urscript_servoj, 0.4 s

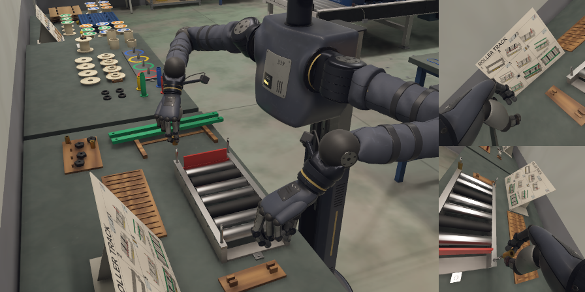R joints 49 73 -63 137 66 -53 12, 377 -179 153, 0 0 -100, 61 79 0, 10, tips 15 33 124, 24 57 125, 6 60 125, -10 43 56, -22 41 51. L joints 96 103 -94 116 91 -55 -2, 421 461 234, 0 0 -100, -97 26 0, 27, tips 15 -26 125, 24 -68 126, 6 -68 125, -10 -40 66, -21 -39 59. Torso joints 773. Base. Camera 837 1027 830, -40 -78 -49, -88 47 -2
servoj([0.8588, 1.2721, -1.1027, 2.3990, 1.1580, -0.9311, 0.2061]) # right
rq_move(227) # right
set_thumb([0.015, 0.033, 0.124]) # right
set_index([0.024, 0.057, 0.125]) # right
set_middle([0.006, 0.060, 0.125]) # right
set_ring([-0.010, 0.043, 0.056]) # right
set_little([-0.022, 0.041, 0.051]) # right
servoj([1.6737, 1.7917, -1.6370, 2.0164, 1.5890, -0.9652, -0.0421]) # left
rq_move(183) # left
set_thumb([0.015, -0.026, 0.125]) # left
set_index([0.024, -0.068, 0.126]) # left
set_middle([0.006, -0.068, 0.125]) # left
set_ring([-0.010, -0.040, 0.066]) # left
set_little([-0.021, -0.039, 0.059]) # left
set_torso([0.773])
set_base([0.000, 0.000, 0.0000])

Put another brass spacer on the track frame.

servoj([0.8049, 1.2827, -1.1253, 2.3950, 1.0879, -0.8656, 0.2097]) # right
rq_move(255) # right
set_thumb([0.016, 0.042, 0.122]) # right
set_index([0.023, 0.053, 0.124]) # right
set_middle([0.006, 0.056, 0.124]) # right
set_ring([-0.011, 0.042, 0.056]) # right
set_little([-0.021, 0.041, 0.051]) # right
servoj([1.6733, 1.7906, -1.6377, 2.0146, 1.5895, -0.9647, -0.0429]) # left
set_thumb([0.015, -0.025, 0.125]) # left
set_little([-0.021, -0.039, 0.060]) # left
set_base([0.000, 0.000, 0.0002])
